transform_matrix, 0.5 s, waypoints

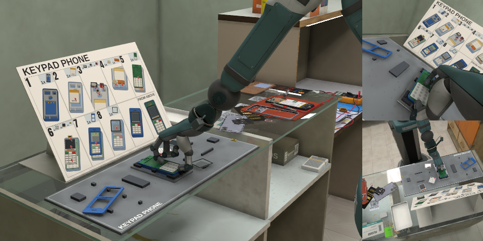R 594 63 19, 5 18 -98, 99 -16 2, 28, tips 16 17 107, 16 76 108, 7 44 65. Camera 74 1033 534, 43 -84 -33, -89 -45 -1
matrix: 0.154 0.987 0.047 0.594 0.971 -0.160 0.177 0.063 0.182 0.018 -0.983 0.019; gripper: 0.028; thumb: 0.016 0.017 0.107; index: 0.016 0.076 0.108; middle: 0.007 0.044 0.065

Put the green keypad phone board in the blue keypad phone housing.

matrix: 0.157 0.987 0.038 0.595 0.971 -0.161 0.179 0.062 0.183 0.009 -0.983 0.018; gripper: 0.035; thumb: 0.015 0.012 0.111; index: 0.015 0.081 0.112
